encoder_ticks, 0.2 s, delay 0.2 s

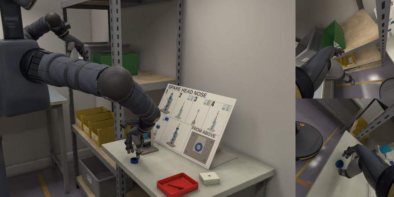R joints 67 88 -100 112 118 -42 -76, 350 -338 42, 0 0 -100, 23 97 0, 46, tips 15 16 124, 24 77 125, 7 77 125, -10 40 66, -22 39 60. L joints 114 45 -74 135 88 -101 88, 385 126 389, 0 0 -100, -100 0 0, 96, tips 15 12 123, 21 -106 124, 4 -106 125, -13 -107 122, -28 -104 102. Torso joints 673. Base. Camera -326 -1102 532, 68 69 -25, 71 -71 -1
2812,3045,906,3325,3387,1573,1182,46,15,16,124,24,77,125,7,77,125,-10,40,66,-22,39,60,3349,2560,1201,3581,3052,900,3054,96,15,12,123,21,-106,124,4,-106,125,-13,-107,122,-28,-104,102,673,0,0,2048

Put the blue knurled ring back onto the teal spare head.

2799,3032,900,3310,3393,1588,1168,46,15,16,124,24,77,125,7,77,125,-10,40,65,-22,39,60,3349,2560,1201,3580,3052,900,3054,96,15,12,123,21,-106,124,4,-106,125,-13,-107,122,-28,-104,102,673,0,0,2048
